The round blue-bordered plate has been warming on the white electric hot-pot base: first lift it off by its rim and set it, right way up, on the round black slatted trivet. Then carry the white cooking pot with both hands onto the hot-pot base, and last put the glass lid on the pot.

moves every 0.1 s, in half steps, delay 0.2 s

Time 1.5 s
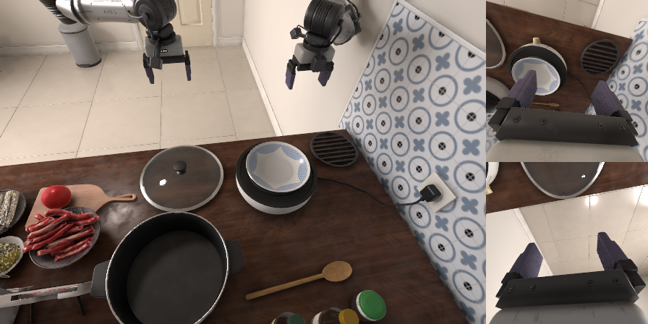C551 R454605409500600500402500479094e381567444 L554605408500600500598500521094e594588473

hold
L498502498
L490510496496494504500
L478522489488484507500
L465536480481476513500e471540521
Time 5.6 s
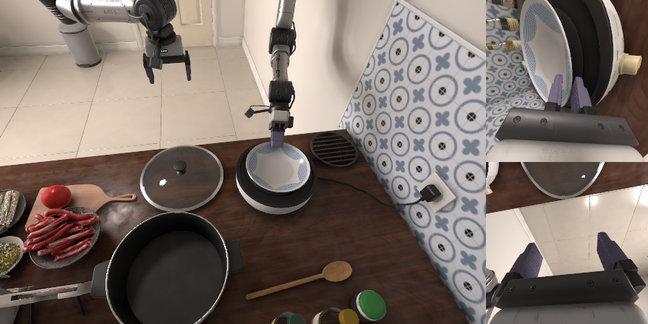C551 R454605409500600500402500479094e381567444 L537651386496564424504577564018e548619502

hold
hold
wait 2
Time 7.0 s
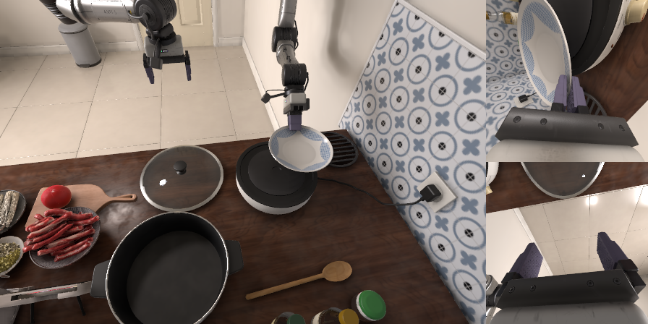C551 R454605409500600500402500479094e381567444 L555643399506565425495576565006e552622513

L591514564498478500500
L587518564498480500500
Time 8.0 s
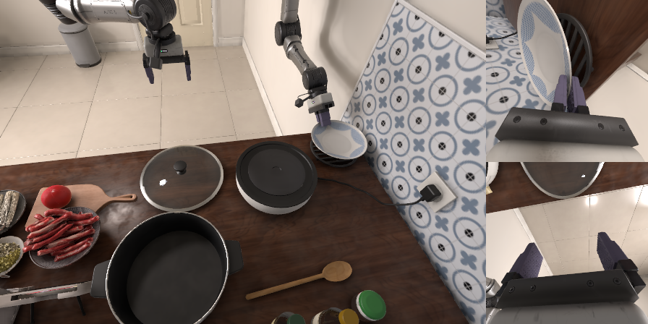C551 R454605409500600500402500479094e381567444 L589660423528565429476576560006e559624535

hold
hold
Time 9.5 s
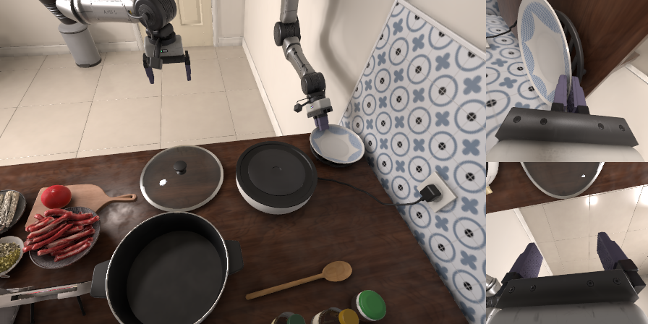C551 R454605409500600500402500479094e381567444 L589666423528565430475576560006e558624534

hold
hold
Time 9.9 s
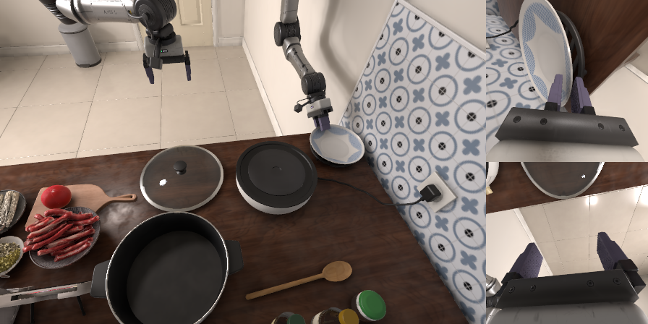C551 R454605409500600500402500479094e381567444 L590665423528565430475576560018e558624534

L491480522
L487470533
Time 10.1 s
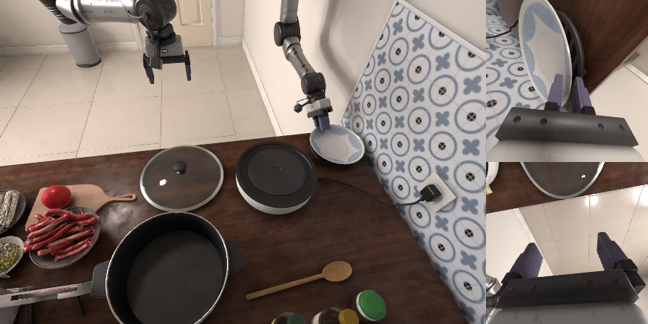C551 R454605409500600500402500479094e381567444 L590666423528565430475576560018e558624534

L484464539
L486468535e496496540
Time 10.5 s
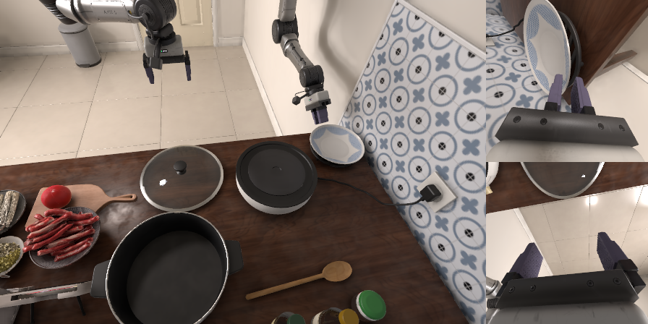C551 R454605409500600500402500479094e381567444 L587660429528565430475576560018e556623541

hold
hold
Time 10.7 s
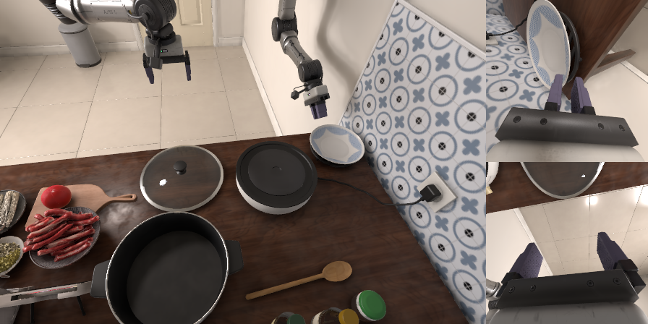C551 R454605409500600500402500479094e381567444 L586657432528565430475576560018e556623544

hold
R500498500 L500498500
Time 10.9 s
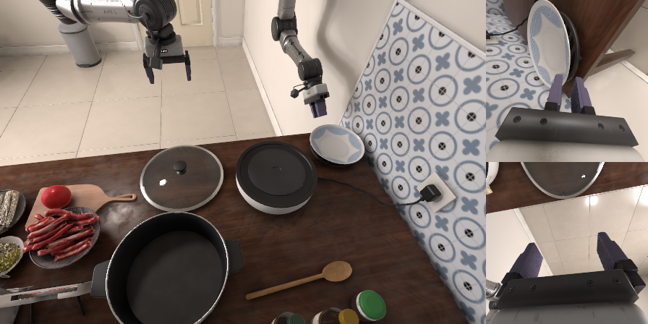C551 R454605409500600500402500479094e381567444 L586657433528565430475576560018e556623545

R500490500e500490500 L500488500e502490500
R500474500e500472500 L500474500e502472500
R500460500e500460500 L500460500e500460500
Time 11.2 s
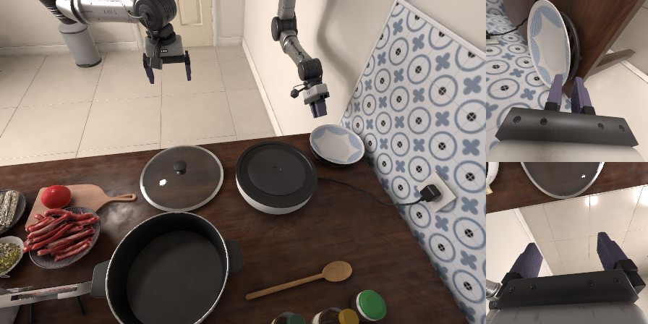C551 R454605409500600500402500479094e381567444 L586656433528565430475576560018e556623545

R500458500e500458500 L500458500e500458500
R500464500e500464500 L500466500e500462500
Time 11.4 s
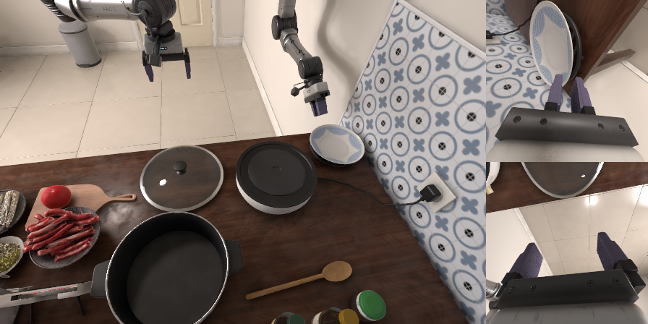C551 R454602409500600500402500479094e381564444 L586654433528565430475576560018e556620545

R500480500e500478500 L500482500e500476500
L500494500e500492500
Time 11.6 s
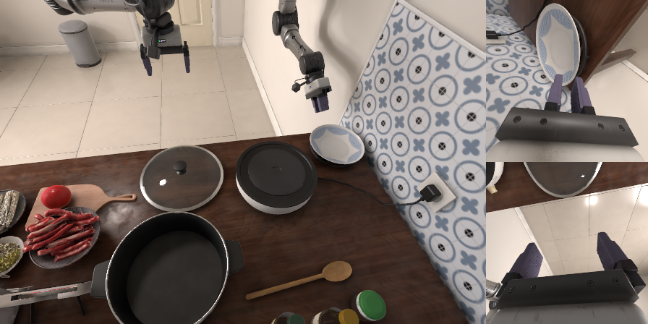C551 R454597409500600500402500479094e381560444 L586649433528565430475576560018e556616545

Le500502500
hold
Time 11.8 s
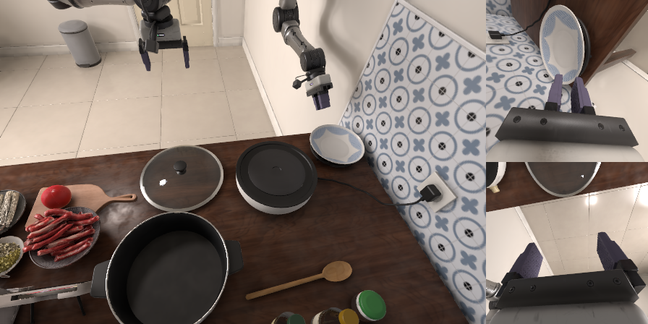C551 R454595409500600500402500479094e381557444 L586647433528565430475576560018e556613545

hold
R496510490500510500500 L492484498504502504540
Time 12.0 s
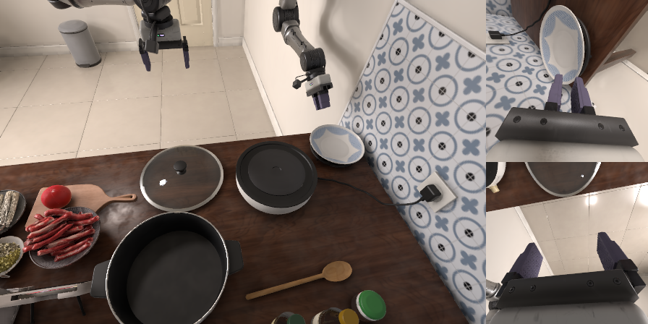C551 R454595409500600500402500479094e381557444 L586647433528565430475576560018e556613545

R491524482500520500500 L482468497508504510540
R485536471500528500500 L466454491511506516540
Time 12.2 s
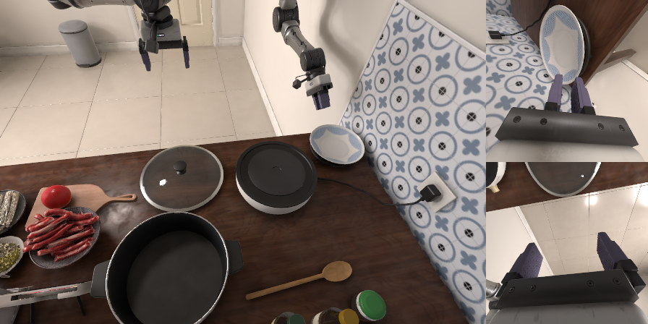C551 R454595409500600500402500479094e381557444 L586647433528565430475576560018e556613545

R481542465500534500500 L449448484513506521540
R482546463500538500500 L433458475515506523540
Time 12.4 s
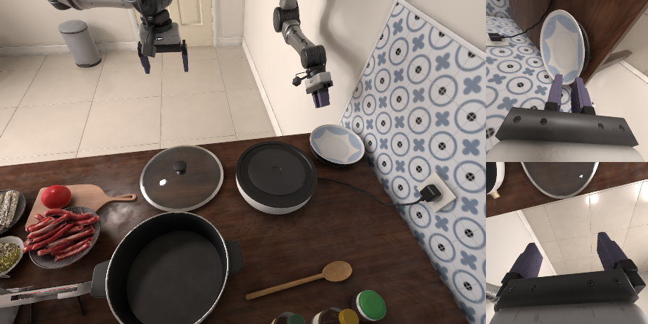C551 R453597407500600500401500486094e381558444 L584643432525568431473573563018e557613545

R482546463500538500500 L423474469517508523540e482504447
R482546463498538500500 L419492465517508525540e480502443
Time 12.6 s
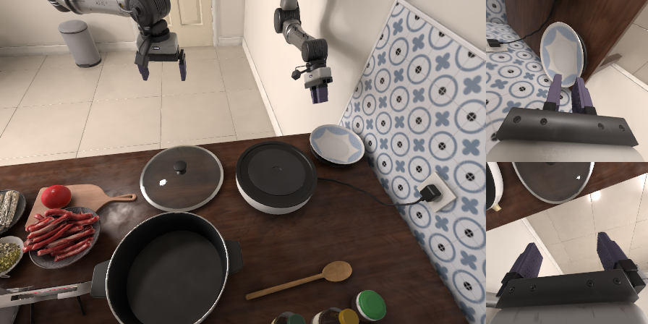C551 R452602404500600500400500499094e381560445 L579638431518573434469568567025e556613541

R482546463498540500500 L421506465517508525540
R480546463500538500500 L419514465515508525540
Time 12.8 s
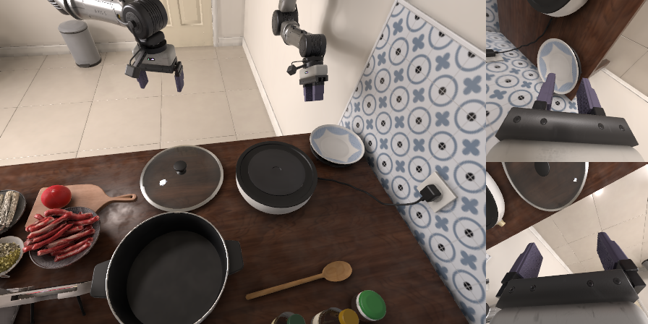C551 R450607400500600501401500513094e382562445 L570635428509578438466561572043e554614536

R480546463500538500500 L417514464515508525533
R482546463500538500500 L418512462517508523500
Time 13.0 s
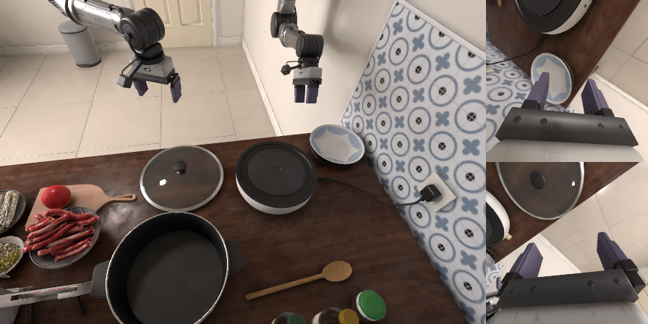C551 R448612396500600500404500528094e383564446 L562635424500582443463553576061e551614530

R482546463500538500500 L420512463517508523500
R482546461498538500500 L420512463515506525500e474488445
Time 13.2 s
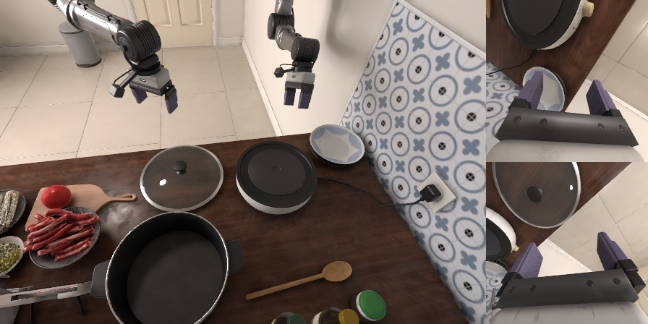C551 R445617392500600500409500541094e385566446 L553637420491585448460545580079e547613524

R482546463498538500500 L419512465515506525500
R481546465500538500500 L419512465517508523500
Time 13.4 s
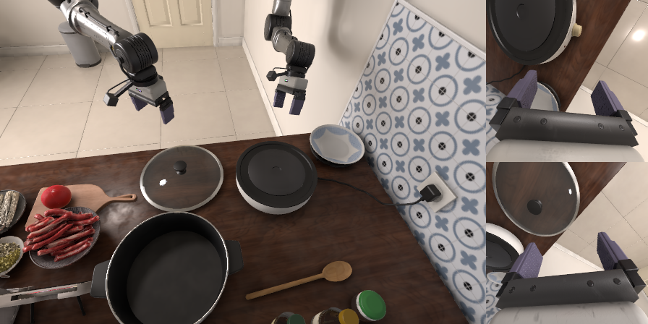C551 R443622388500600501416500554094e387568446 L544638416482587454460536584094e544612517

R482546463500538500500 L419512465517508525500e496482444
R482546461498538502500 L421510465515508525500e510484444
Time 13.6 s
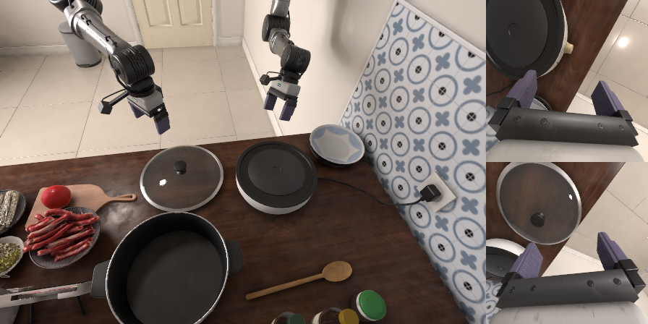C551 R441627384500600500425500566094e389570446 L535640412473588460458527587094e541611512

R484546463498538500500 L429510469515508523500e516482447
R483542467500534500500 L435508473513506519500e516482451
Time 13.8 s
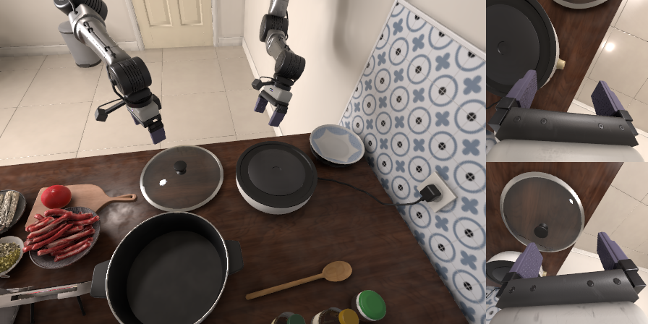C551 R439633380500600501435500576094e392572445 L526641408464587466459518590094e539609505

R483534471500530500500 L449506476509504514500e514484459
R491526480498522500500 L467506483506502510500e505488470
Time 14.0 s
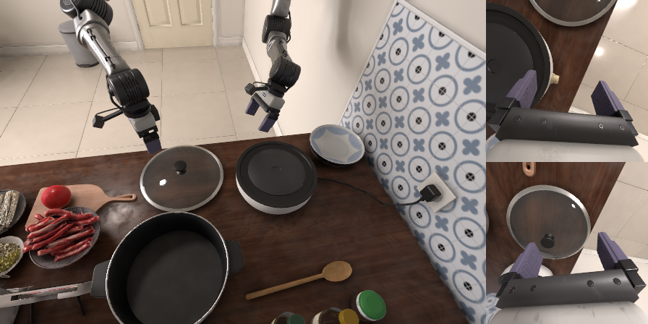C551 R437638376500600500446500584094e396573444 L518642405456586473461509592094e541607499

R495516488498514500500 L480504491504502508500
R496508494 L488502497
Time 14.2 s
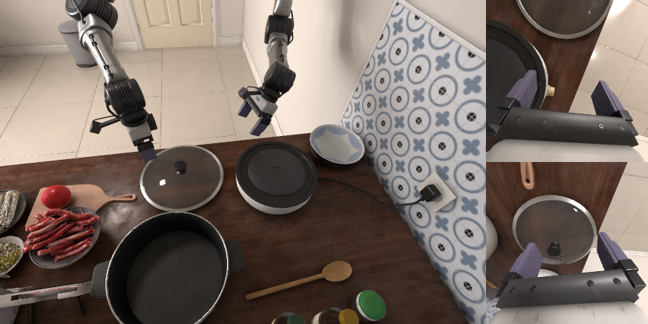C551 R435642372500600500456500590094e399574443 L512643402451584477462503592094e542605494

R498502498500502502500
L500500500500500500500
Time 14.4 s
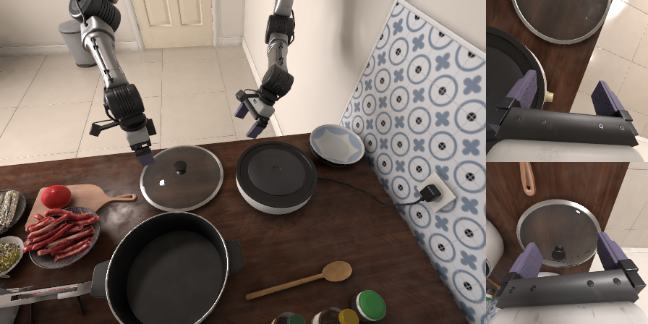C551 R435644371500600500462500592094e401575442 L510643401448583479462501593094e542604492

L502500500
hold
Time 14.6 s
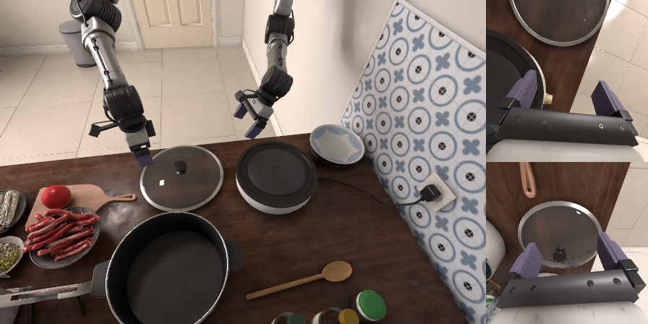C551 R434644371500600500463500593094e401575442 L509643401448583479463500593094e542604492

Le514502499
Le522502497
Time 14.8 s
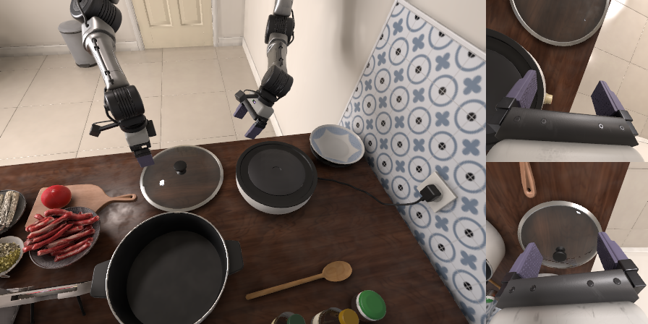C551 R435644371500600500463500593094e402575442 L509643401448583479463500593094e542604492

hold
hold
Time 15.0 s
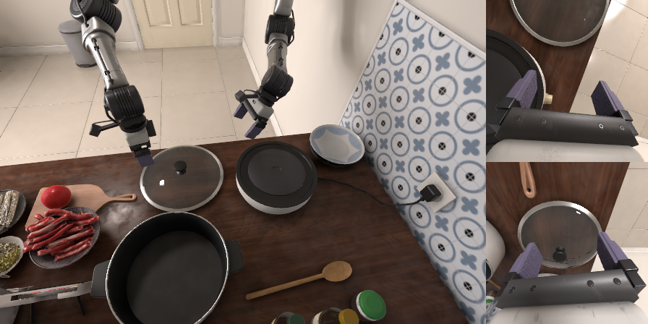C551 R435644371500600500463500593094e401575442 L509643401448583479463500593094e543604492

hold
B502500499
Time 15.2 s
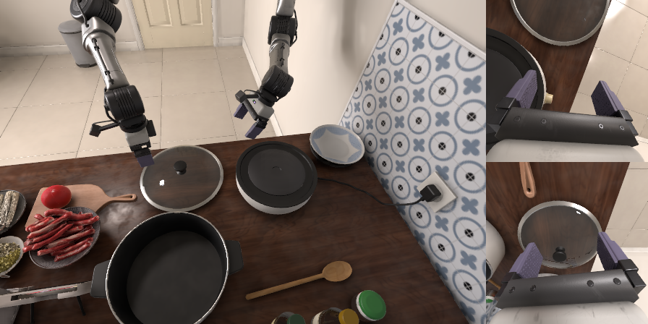C551 R435644371500600500463500593094e401575442 L509643401448583479463500593094e545604492

B508500498
B517500496
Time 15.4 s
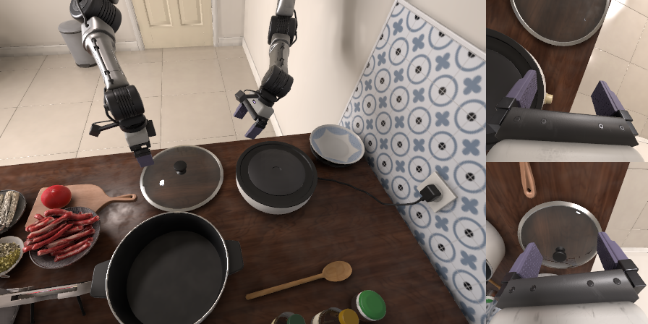C551 R435644371500600500463500593094e401575442 L509643401448583479463500593094e545604492

B527499493
B536499490
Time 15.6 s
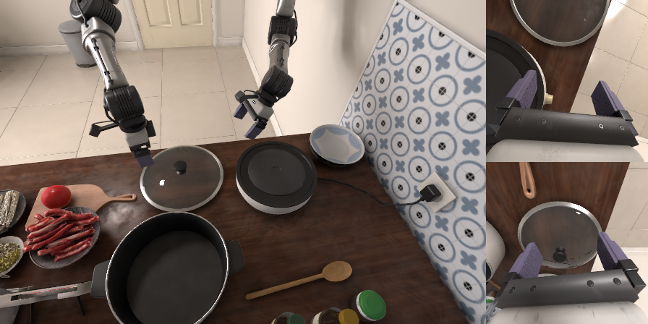C551 R434644370500600500463500593094e401575441 L509644400448583479463500593094e545604490

B545500487
B552500485
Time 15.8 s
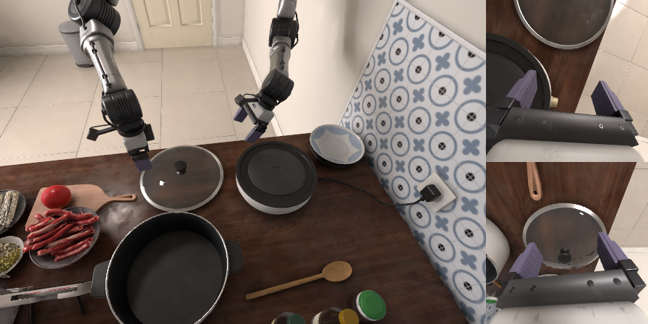C551 R434644366500600500464500593094e401575437 L509644395448583480464500593094e545604485

B558500484
B562501483
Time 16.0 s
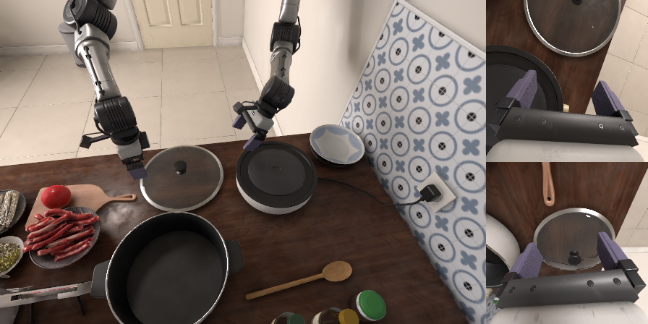C551 R432644357500600500465500594094e402575429 L508643385447583480466500594094e546604475

B566502482
B568503481
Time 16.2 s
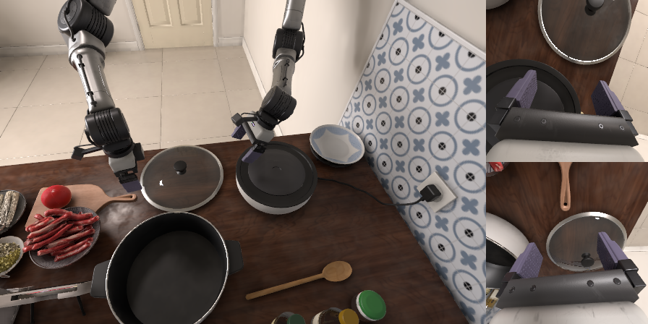C551 R431644347500600500468500595094e402575419 L507643373447583482468500595094e548604461

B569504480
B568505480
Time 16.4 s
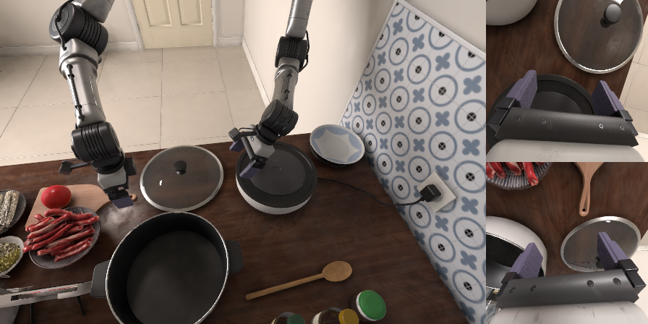C551 R429644334500600500470500595094e402575408 L506643358446583483470500596094e549604446

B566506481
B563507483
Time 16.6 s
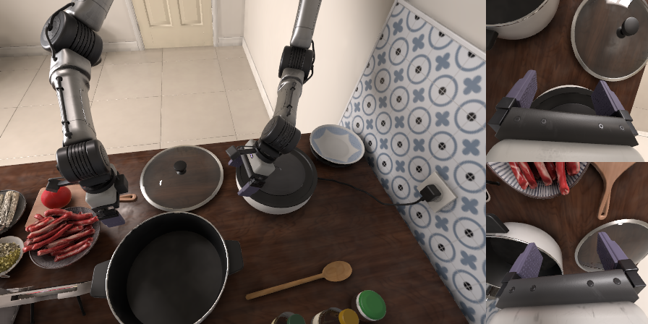C551 R428644322500600500473500596094e403575396 L505643343446583485473500596094e550604430

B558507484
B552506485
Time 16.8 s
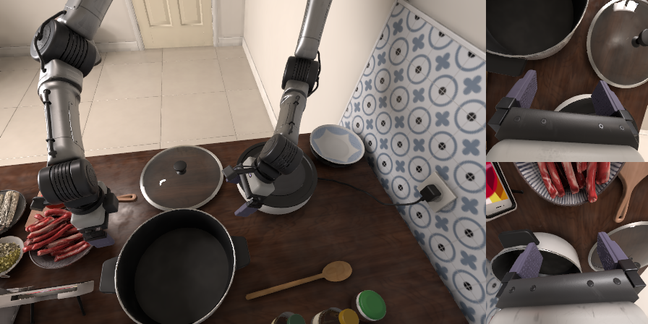C551 R426644310500600500476500597094e403575385 L504643329445583486476500597094e552604414

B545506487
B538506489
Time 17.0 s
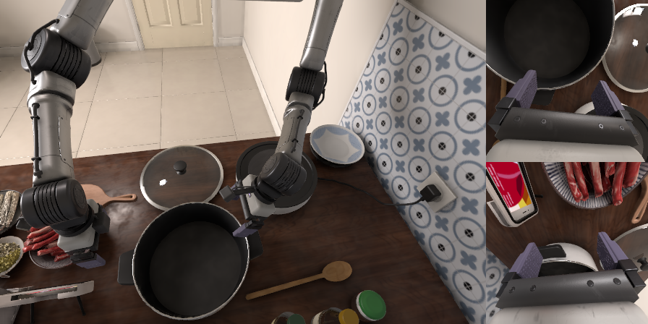C551 R425644299500600500478500598094e404575375 L503643316445583488478500598094e553604400

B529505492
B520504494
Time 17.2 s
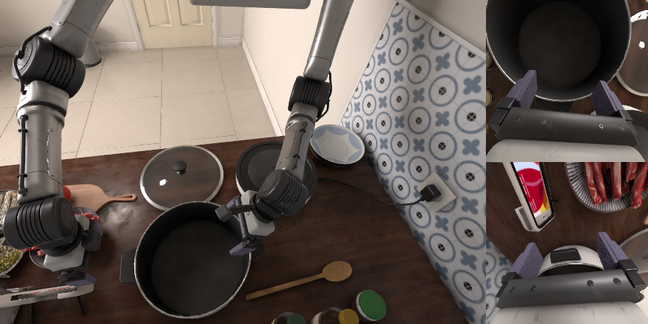C551 R423644290500600500480500598094e404575367 L502643306445583489480500598094e554604389

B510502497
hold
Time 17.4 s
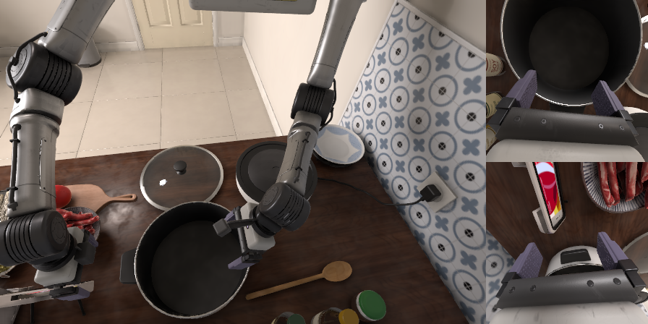C551 R423644285500600500482500598094e404575361 L502643299445583490482500598094e555604382

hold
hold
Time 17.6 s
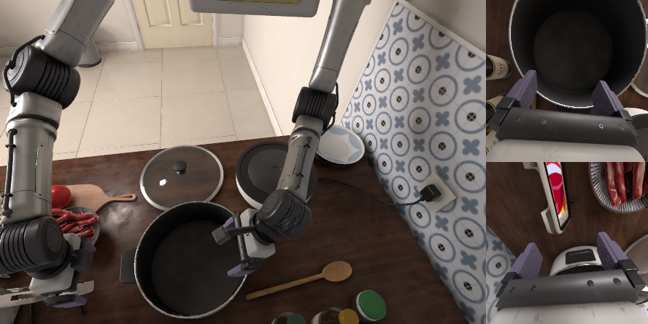C551 R423644282500600500482500598094e405575359 L502643297445583490482500598094e555604379

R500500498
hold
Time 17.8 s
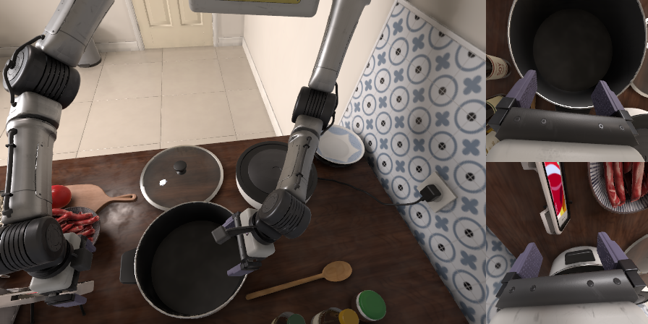C551 R422644283500600500482500598094e405575359 L502643298445583490482500598094e555604379

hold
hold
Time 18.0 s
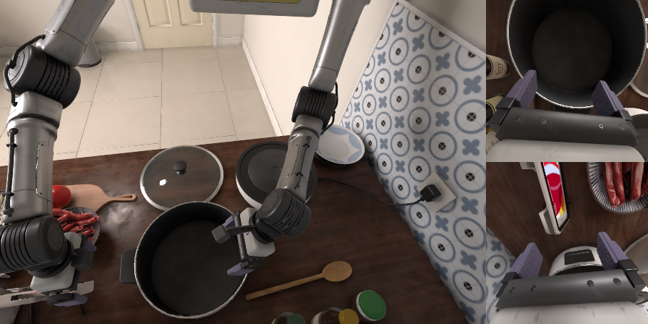C551 R423644283500600500482500598094e405575360 L502643298445583490482500598094e555604379

R518504509500498500500 L518504511500498500500
R537508516500496500500 L535506522500496500500
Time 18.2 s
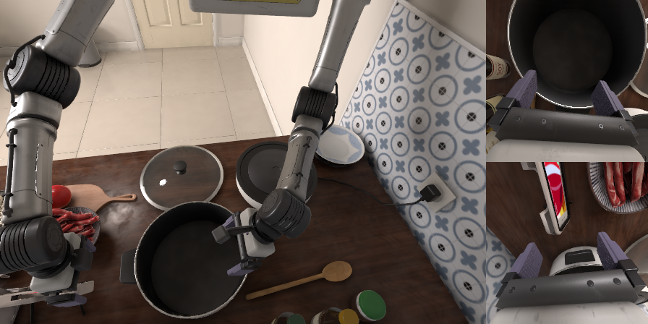C551 R422644283500600500482500598094e405575359 L502643297445583490482500598094e555604379

R553512524500496498500 L551510532500496500500
R557514524500496498500 L553512532500496500500
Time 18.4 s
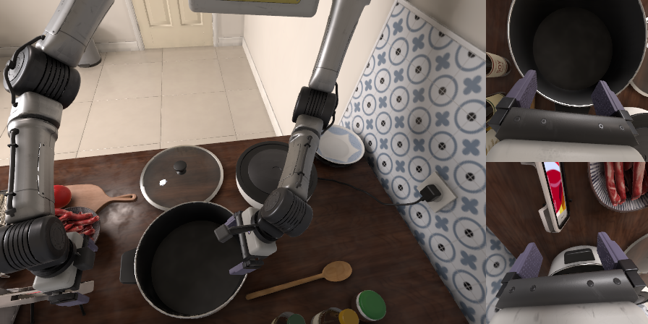C551 R425644284499600500481500598094e405575360 L504644299445583489481500598094e556604380

R553516522500496500500 L551516530500496500500
R549522520 L545520528
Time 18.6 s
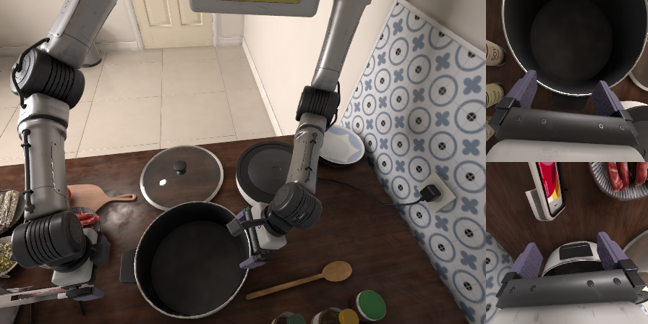C551 R431646287500600500480500598094e405577361 L510645302445583488480500598094e559607385

R533538515 L533536519
R516550507 L516550509
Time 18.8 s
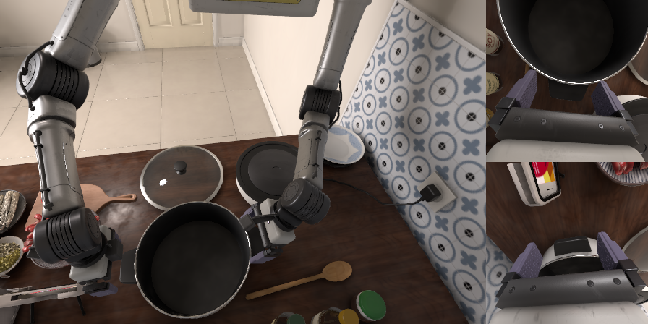C551 R436647289500600500478500598094e406579362 L515647305445583488479500598094e562609389

R502548500 L502550502
R498538498 L500540500
